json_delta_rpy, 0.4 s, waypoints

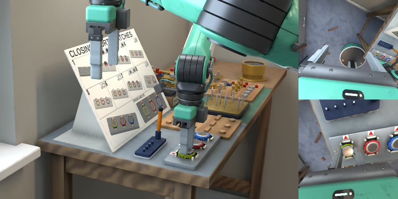R 482 -55 41, 0 0 -100, -21 -98 0, 34. L 629 217 309, 0 0 -100, 0 -100 0, 110. Base. Camera 373 1141 545, 17 -94 -30, -98 -19 4

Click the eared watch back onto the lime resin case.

{"right": {"position": {"x": -0.2, "y": -0.1, "z": -3.2}, "grip": 0.38}, "left": {"position": {"x": 0.1, "y": 0.1, "z": 0.0}}}
